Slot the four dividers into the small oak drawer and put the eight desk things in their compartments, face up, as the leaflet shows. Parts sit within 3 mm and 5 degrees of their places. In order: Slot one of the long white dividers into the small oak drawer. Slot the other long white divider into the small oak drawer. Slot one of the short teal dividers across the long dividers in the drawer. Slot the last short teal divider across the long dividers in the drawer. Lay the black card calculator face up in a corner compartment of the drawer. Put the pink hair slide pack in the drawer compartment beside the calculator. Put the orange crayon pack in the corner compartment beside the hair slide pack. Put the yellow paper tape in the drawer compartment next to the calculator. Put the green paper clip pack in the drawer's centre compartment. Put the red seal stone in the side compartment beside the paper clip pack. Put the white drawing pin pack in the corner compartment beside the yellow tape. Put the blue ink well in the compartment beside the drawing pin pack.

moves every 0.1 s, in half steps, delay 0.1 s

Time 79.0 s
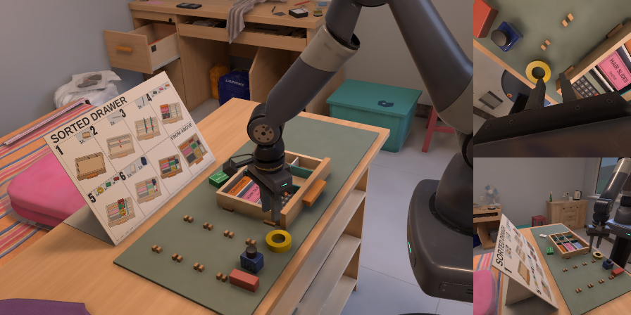C532 R508665449500600501451499587028e551535439

R503518497500502500500
hold
R500502500
R502500501
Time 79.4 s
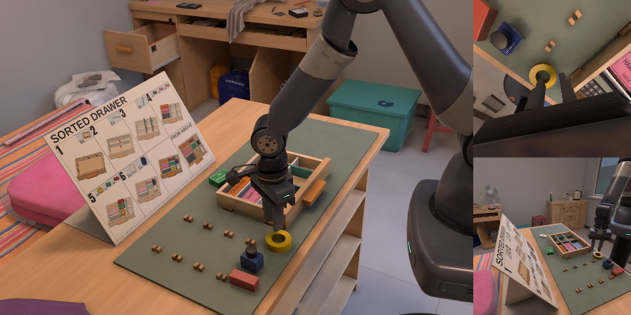C532 R509669447500600501453499588028e548537438

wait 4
R502500501
hold
hold
hold
R502502501
R502508501
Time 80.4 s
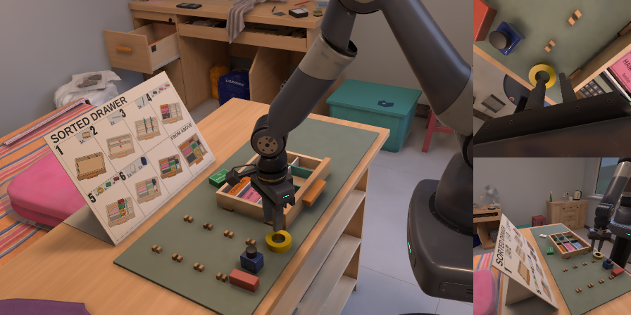C532 R509669448500600501453499588028e548537439

R502518501
R501526498
R501528498
R502528501
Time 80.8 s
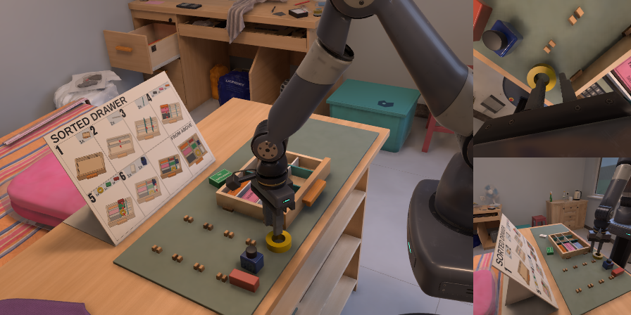C532 R509674447500600501453499588028e545541439

R502520501
R503512500
R500504500
hold
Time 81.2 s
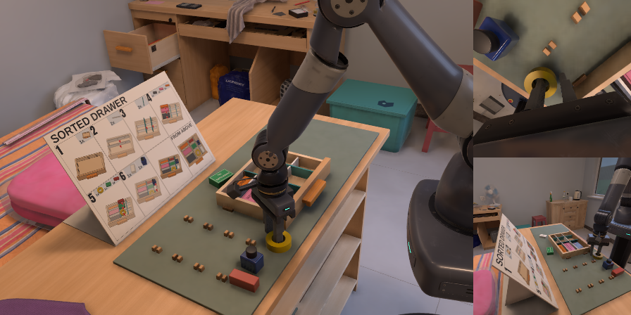C532 R509678447500600501453499588028e543543440

R502500501
R503500500500500500484
hold
hold
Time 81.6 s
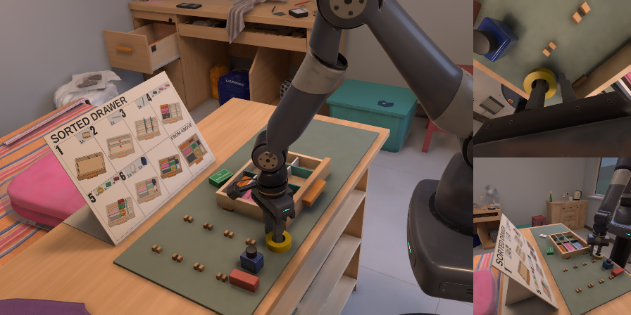C532 R509678448500600501453499588023e542543440

hold
hold
R502498501500500500496
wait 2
R502492501
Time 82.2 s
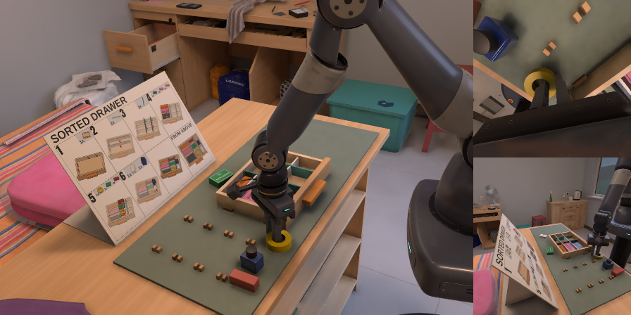C532 R509678448500600501453499588015e542543440

R502482501
R501464498
R501450498
R502442501
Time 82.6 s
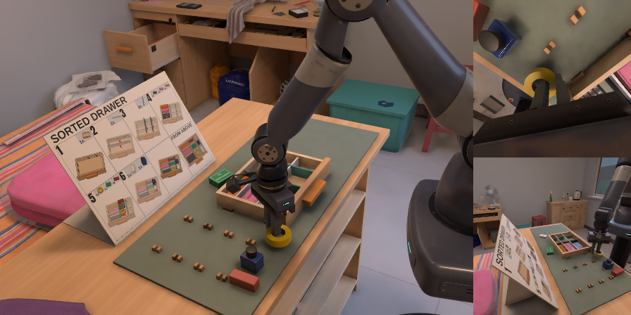C532 R509671447500600501453499588015e547538439

R502442504
R507452516498502499500
R513466534498506499500
R522482565500510500500
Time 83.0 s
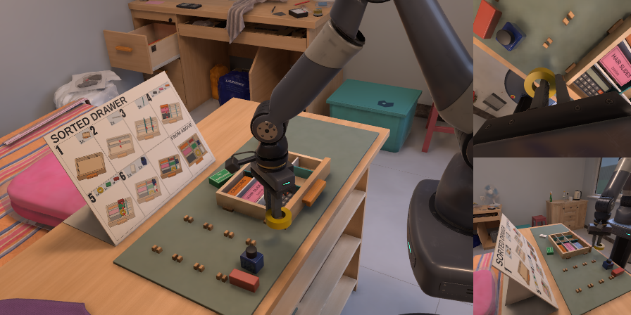C532 R510661451500600500455500589015e555532440

R530494590500512500500
R536498607500516500500
R540500618500518500500
R543500624502520501500
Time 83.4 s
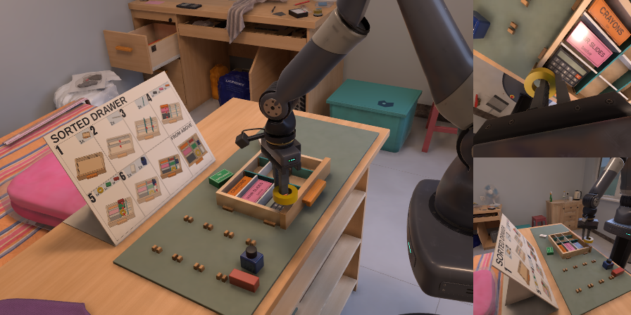C532 R517660474500600500465500594015e559532452

R541500620503518500500
R534500606501516498500
R531504591501514498500
R521514562502510501500
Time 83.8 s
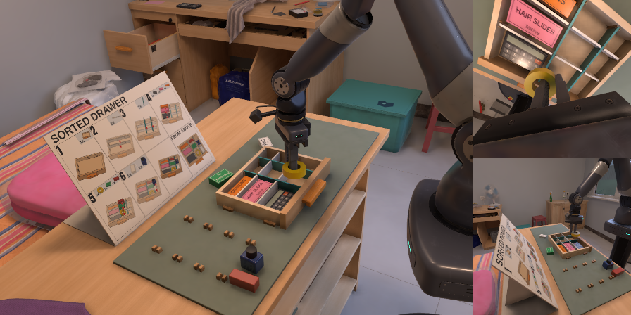C532 R524660495500600500477500597015e563534461

R512520536
R506518515501502498500
R502514504
R501508498
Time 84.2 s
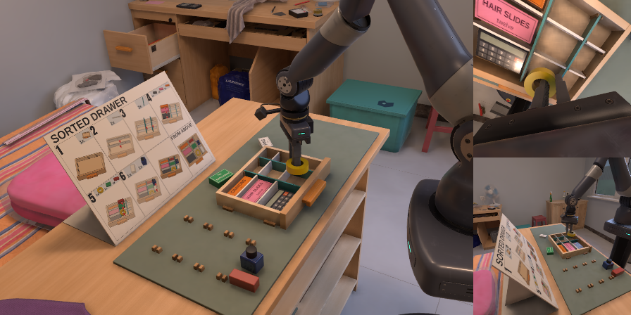C532 R527664502500600500480500598015e562538468

hold
hold
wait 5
R501502498
R501506498
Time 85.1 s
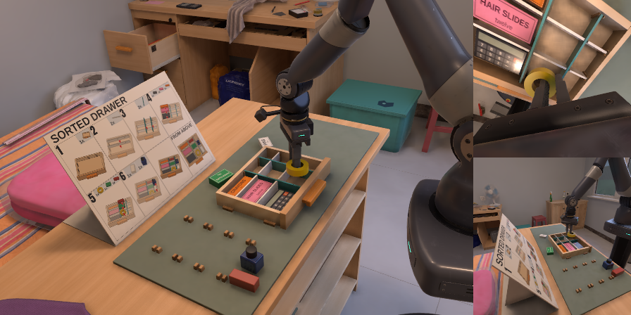C532 R527665502500600501480500598015e562538468

R501510498
R500516500
R500522500
R501526498502500501500
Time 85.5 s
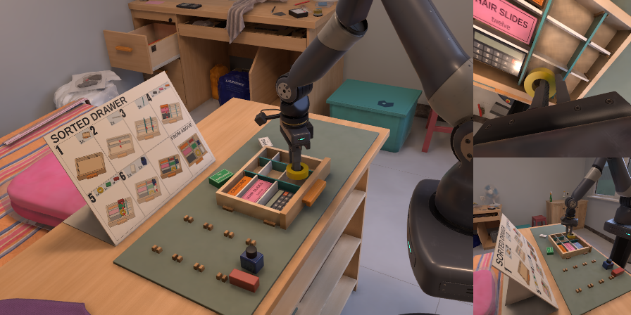C532 R527668502501600500480500598015e561540469

R501528498
R501528498
R500524500
R500520500
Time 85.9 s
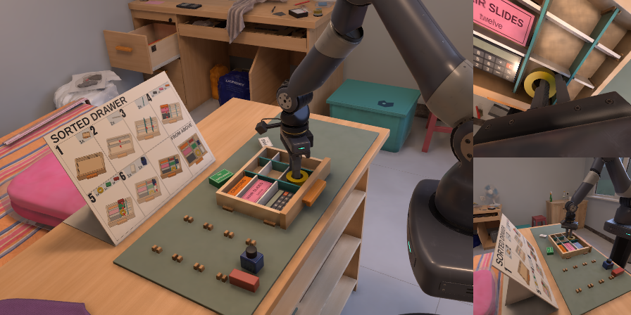C532 R526675502500600501480499598015e558544472

R500512500
R501506498
hold
hold
R501500498500500500510
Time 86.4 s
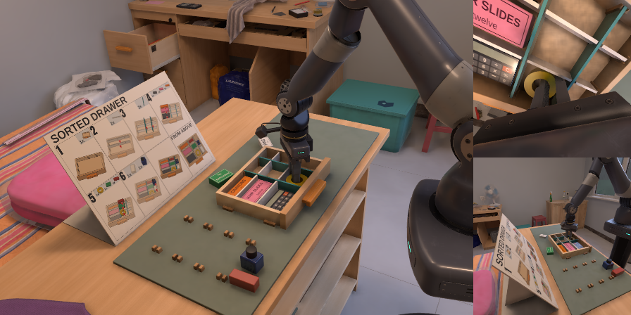C532 R526677502500600501480499598015e557545473

R501500498500500500505
hold
hold
hold
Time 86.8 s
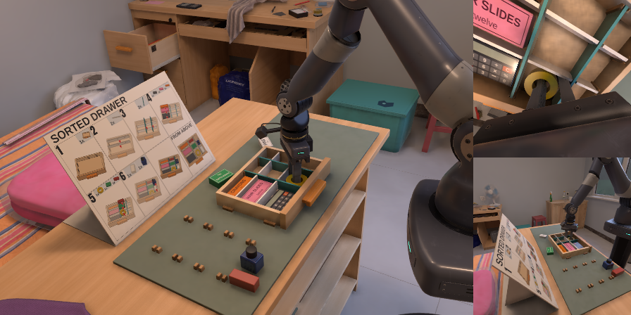C532 R526677502500600501480499598022e557546473

hold
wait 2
R501490498
R501478498
R500462500
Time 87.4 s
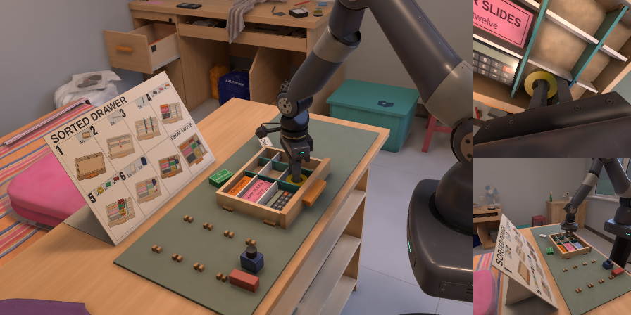C532 R526675502500600501480499598020e558544472

R500448500
R497446500500498500500
R487452500500496500500
R457468501500488500500
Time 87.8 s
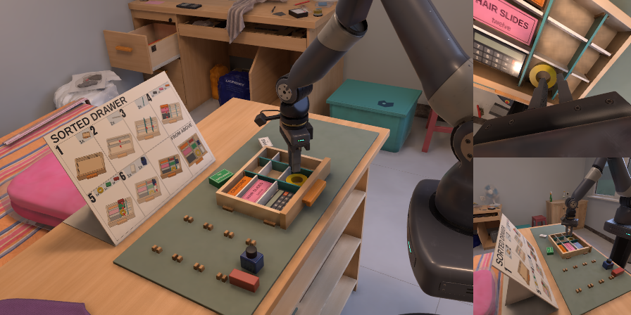C532 R526665502500600501479499598020e562538467

R426484501500478500538
R397496503498470499500
R375500503497464500500
R365502503499460502500
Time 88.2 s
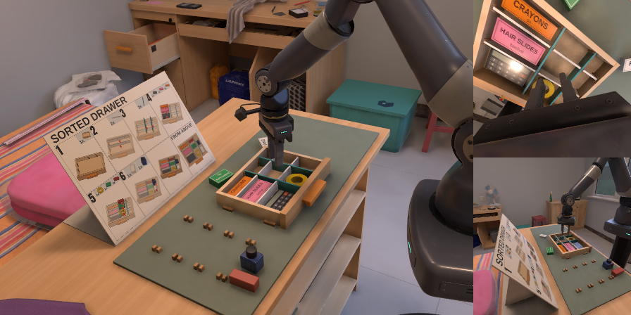C532 R511662502500600501465499594034e556542466

R368502502502460501500
R379504501502464501500
R399508502499470502500
R433518502499480502500
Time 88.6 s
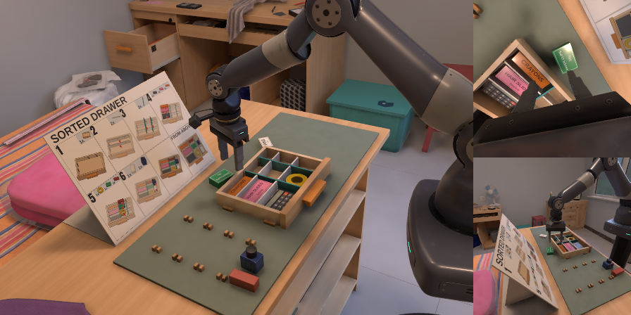C532 R479662503501600501437500578058e538561466

R465528502500488503500
R486526501
R497518500
R501508498
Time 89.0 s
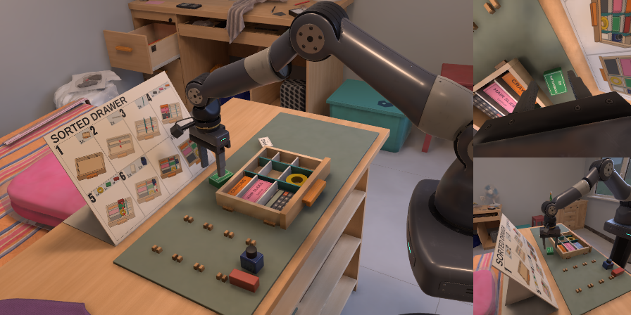C532 R472668503500600500431500572058e535567467

hold
hold
hold
R502502501
R502506501
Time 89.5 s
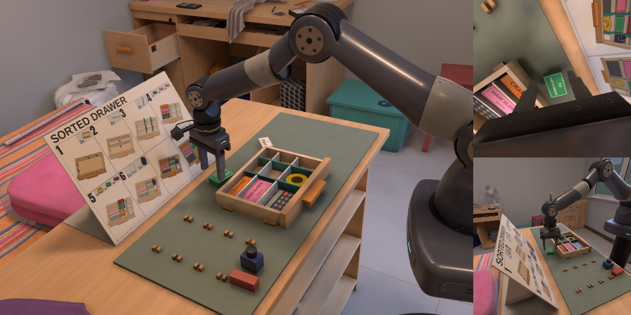C532 R472669503500600500431499573058e535568467

R502514501
R503520500
R503522500
R501522498
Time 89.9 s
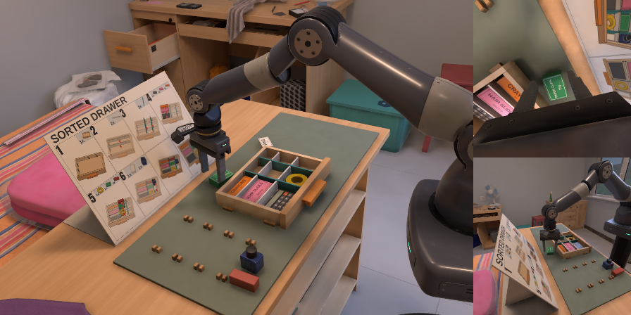C532 R472672503499600500431499573058e534569467

R501516498
R501508498
hold
R502500501
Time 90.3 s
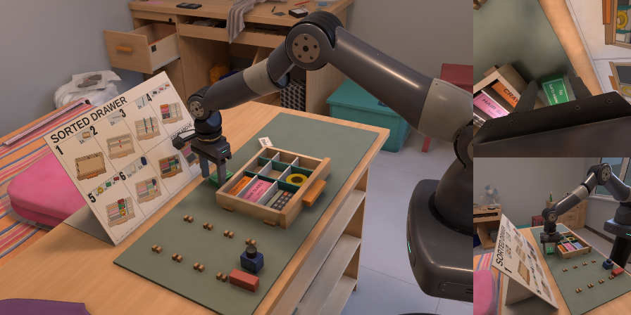C532 R472675503500600500431499573058e533571468

R502500501500498500480
hold
R501498498
hold
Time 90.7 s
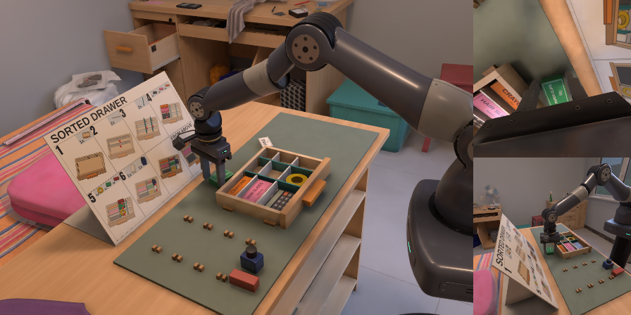C532 R472676503500600500431499572045e533572468

hold
hold
R503490500500500500495
R503480500
R500462500
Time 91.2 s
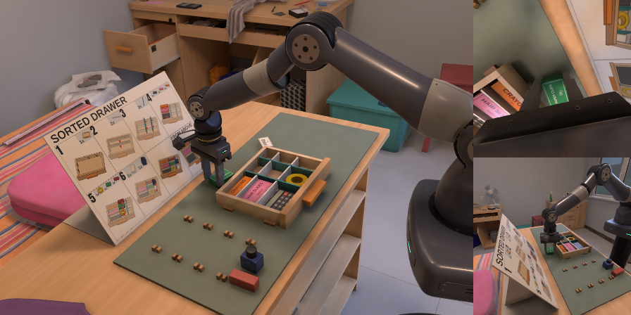C532 R472674503500600500431499572041e534571468

R500446500
R501438498
R503442500500504500500
R507454501499516502500
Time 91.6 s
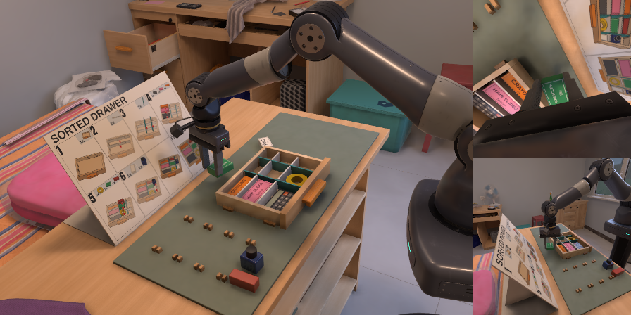C532 R472665503500600500431499572041e536565467

R516468503497530503500
R526482503496550505500
R534494502495568506500
R540498505497580510500
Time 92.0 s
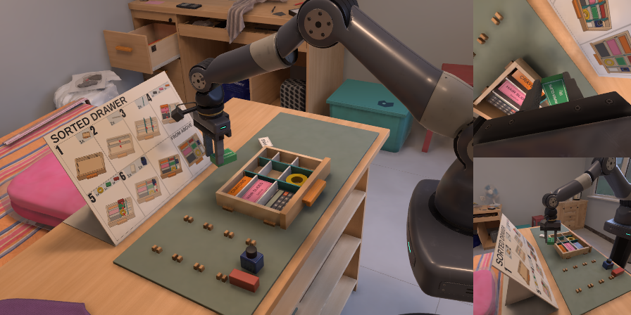C532 R475658504497600499449499586041e540559466

R543496504498586512500
R545496506498588512500
R543498507501588511500
R544498510504588511500
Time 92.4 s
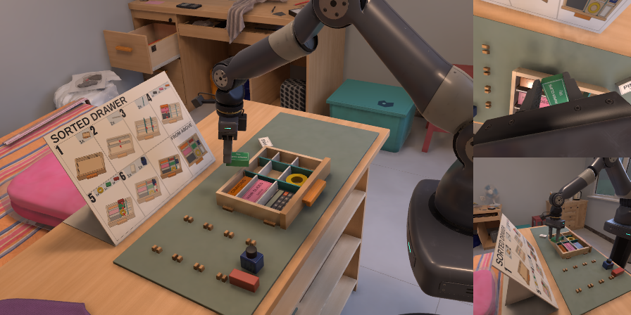C532 R485658505487599503519500598041e548548466

R546496510505590509500
R549496510508590509500
R549498510509588508500
R549498510511588506500
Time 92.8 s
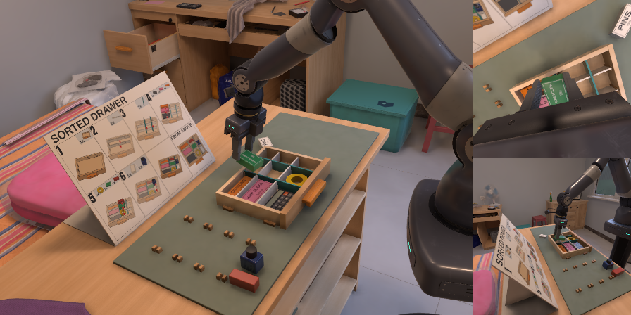C532 R495658507486597517577500564041e553542463

R549498510512590505500
R553498508513592503500
R552498506513590500500
R550496505511584499500
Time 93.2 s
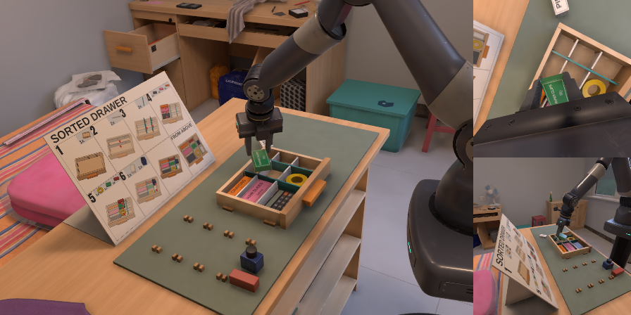C532 R506657509499595531600500502041e554540460

R547498505510578498500
R537502502508560496500
R526504500507540498500
R516508500504522498500
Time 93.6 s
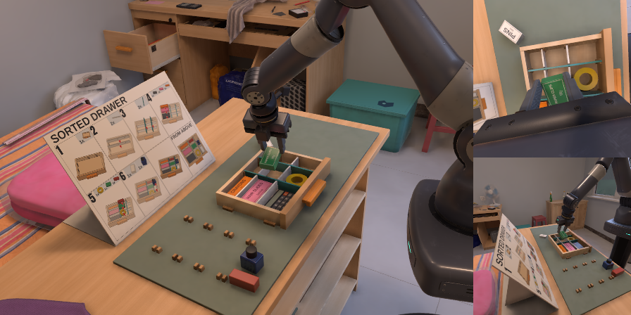C532 R515658510518593533588500453041e552542461

R507510501
R500508500500502500500
R500502500
hold
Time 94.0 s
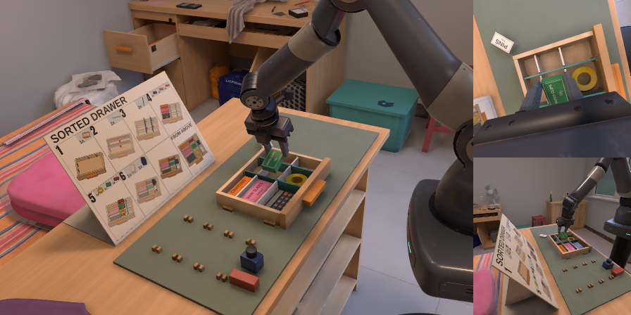C532 R516660510520592533585500447041e551543461

hold
R501502498
R501506498
R503512500
R503518500
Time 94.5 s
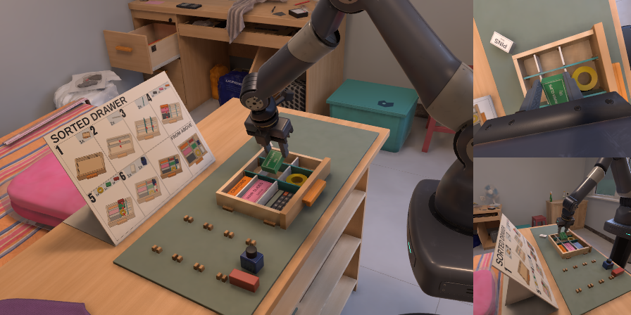C532 R516661510520592533585500447041e550544462

R501524498
R501526498
R500526500
R502522501502498501500
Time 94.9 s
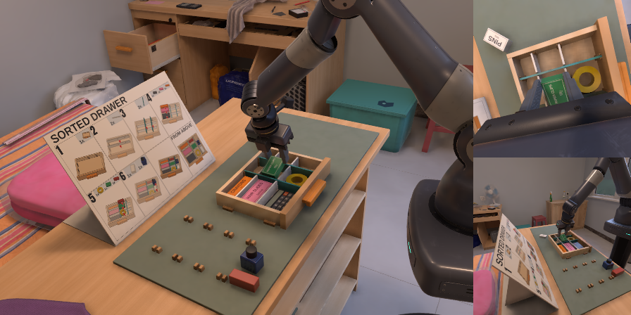C532 R516666510520592533585500447041e548546463

R503514500
R501508498
hold
hold
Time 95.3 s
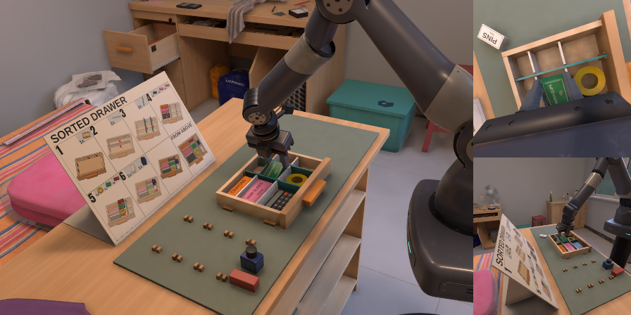C532 R516669510520592534585501448041e547548464

hold
R503500500501500498510
R503500500501500498509
hold
hold
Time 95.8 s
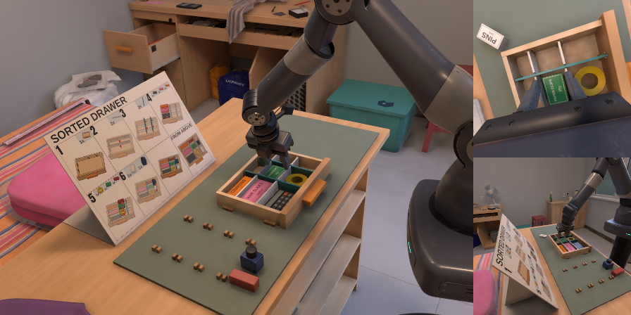C532 R516669510520592534585500448050e546549464

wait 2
R500490500
R501480498
R501468496499500502500
R499464489
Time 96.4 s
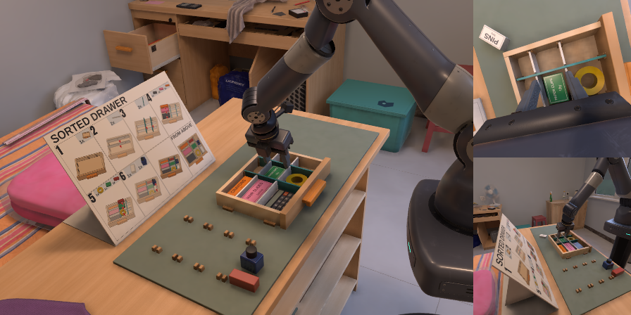C532 R516667510520592534585501448050e547548463

R493472468496500502500
R486484439495500503526
R477492408491500505500
R471498385486500507500
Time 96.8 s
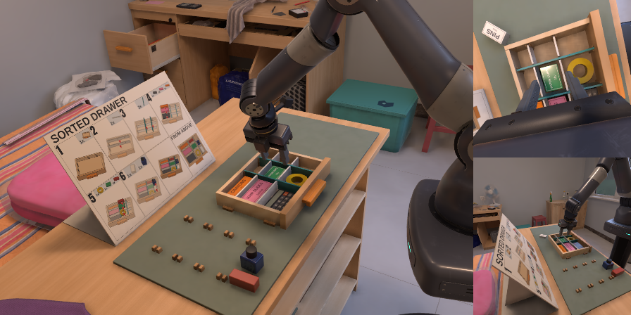C532 R513662500518593531585501448058e549542456

R469500371485500508500
R469500365485500508500
R467500361485500508500
R466500363485500508500
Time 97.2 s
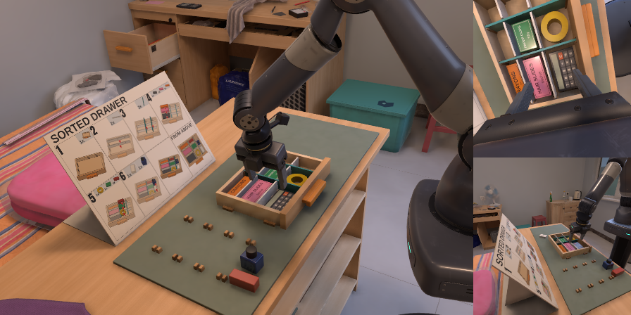C532 R507662476513597523585500448076e548539446

R466500363484500510500
R467500364484500510500
R467500364484500510500
R466500368485500508500
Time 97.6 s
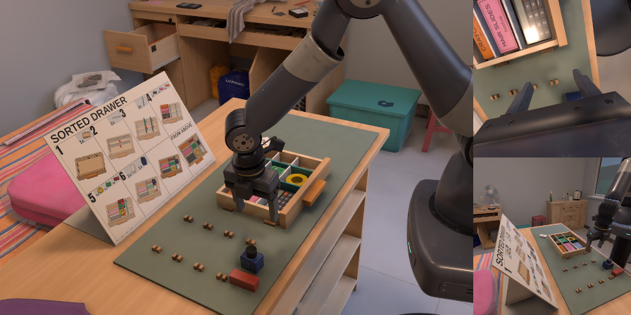C532 R498662442506599511586501448076e546538430

R469502381486500507500
R475506399486500507500
R482514431491500505500
R491524461495500503500
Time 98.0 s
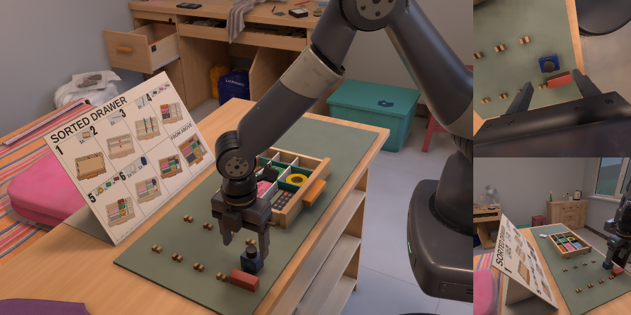C532 R492663417501600502586500448076e544540420

R496522483
R500516497
hold
hold
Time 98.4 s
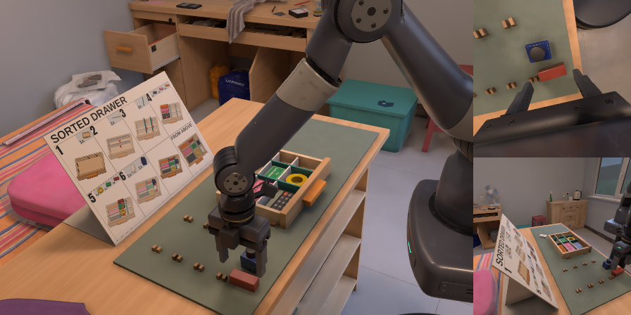C532 R491668414500600500586500448076e542542419

R502498501
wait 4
R503498503
hold
hold
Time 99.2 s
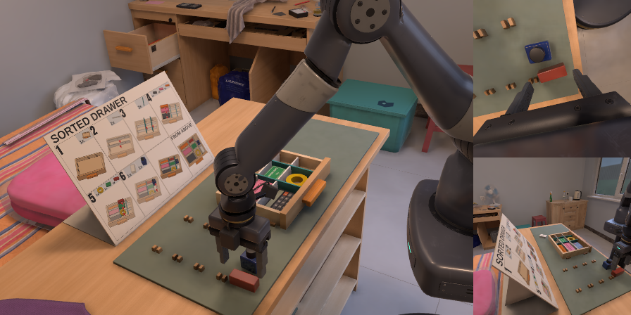C532 R491668414500600500586500448076e542542419

hold
R502502501
R502508501500498500500
R502514501500496500500
R502520501
